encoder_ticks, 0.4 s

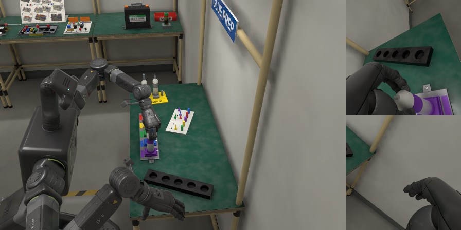R joints 128 81 -88 115 89 -83 29, 450 -368 1023, 0 0 -100, 100 9 0, 96, tips 15 -12 123, 21 106 124, 4 106 125, -13 107 122, -28 104 102. L joints 119 68 -109 118 111 -52 -26, 432 204 874, 1 1 -100, -36 93 0, 26, tips 16 -25 124, 23 -66 125, 6 -67 125, -10 -43 56, -22 -42 50. Torso joints 178. Base. Camera 418 -1005 1898, 8 80 -60, 99 -11 0
3508,2968,1048,3353,3058,1101,2382,96,15,-12,123,21,106,124,4,106,125,-13,107,122,-28,104,102,3404,2824,809,3394,3306,1460,1755,26,16,-25,124,23,-66,125,6,-67,125,-10,-43,56,-22,-42,50,178,0,0,2048

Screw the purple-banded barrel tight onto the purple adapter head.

3504,2968,1050,3353,3057,1102,2382,96,15,-12,123,21,106,124,4,106,125,-13,107,122,-28,104,102,3284,2683,922,3178,3537,1156,1152,11,16,-48,117,22,-55,122,6,-56,122,-10,-43,56,-21,-41,51,179,0,0,2048
